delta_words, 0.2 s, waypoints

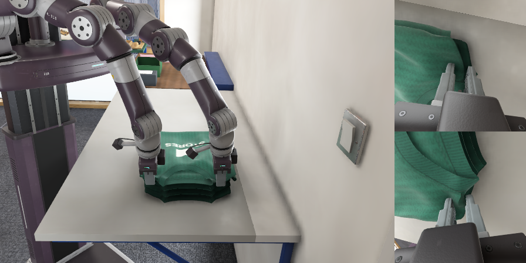R -118 557 875, -1 93 36, 4 36 -93, 20. L 98 558 881, 7 96 27, 5 27 -96, 20. Base. Camera 632, 2 41 91, 100 -5 0

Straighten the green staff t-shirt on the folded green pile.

R left 1 up 2 away 6 tipaway 0 close 10 L left 1 up 2 away 8 tipaway 0 close 20 B500500500
